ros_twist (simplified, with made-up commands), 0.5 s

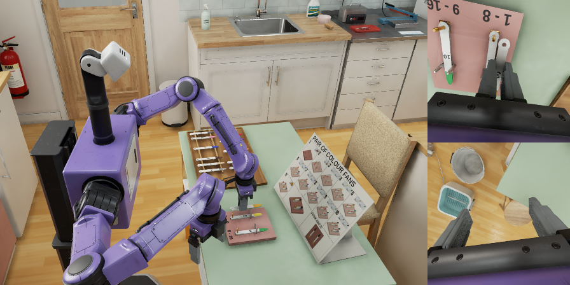R 383 -317 1052, 0 0 -100, 68 74 0, 94. L 522 46 865, 0 0 -100, -15 99 0, 13. Base. Camera 372 -1056 1910, 3 83 -56, 100 -3 1

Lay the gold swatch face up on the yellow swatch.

right_twist: {linear: {x: 0.000, y: 0.000, z: 0.000}, angular: {x: 0.00, y: 0.00, z: 0.00}}
right_gripper: {position: 0.094}
left_twist: {linear: {x: 0.001, y: -0.029, z: -0.002}, angular: {x: 0.00, y: 0.00, z: 0.00}}
left_gripper: {position: 0.000}
cmd_vel: {linear: {x: 0.000, y: 0.000}, angular: {z: 0.000}}
